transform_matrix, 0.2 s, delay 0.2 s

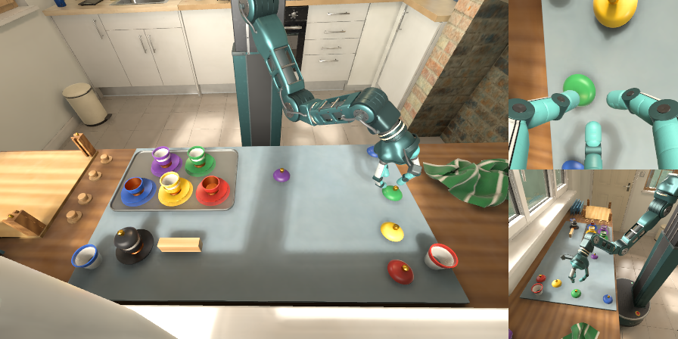R 535 368 105, 12 22 -97, -47 -85 -25, 34, tips 0 -25 152, 22 13 152, -22 12 152. Base. Camera 947 -1 628, -66 -3 -75, -1 100 -4
matrix: 0.874 -0.471 0.119 0.535 -0.485 -0.847 0.218 0.368 -0.001 -0.248 -0.969 0.105; gripper: 0.034; thumb: 0.000 -0.025 0.152; index: 0.022 0.013 0.152; middle: -0.022 0.012 0.152
base: 0.000 0.000 0.000

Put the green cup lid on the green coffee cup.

matrix: 0.909 -0.406 0.098 0.530 -0.418 -0.882 0.219 0.418 -0.002 -0.240 -0.971 0.095; thumb: 0.000 -0.025 0.153; index: 0.021 0.013 0.153; middle: -0.021 0.013 0.152
